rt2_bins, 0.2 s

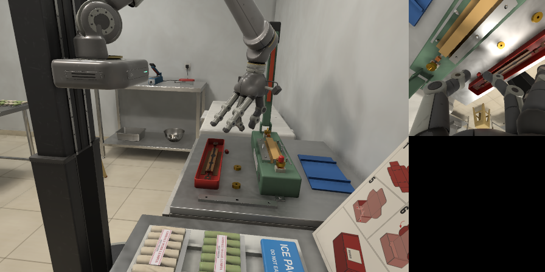R 532 59 135, -6 6 -100, -72 -69 0, 26, tips 0 -26 176, 30 125 157, 0 24 179, -30 125 157. Base. Camera 471 -794 366, -10 94 -32, 99 11 3

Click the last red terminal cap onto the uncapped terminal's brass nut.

0 109 144 128 130 139 205 210 128 128 128 128 128 128 128 128 128 128 128 128 128 128 128
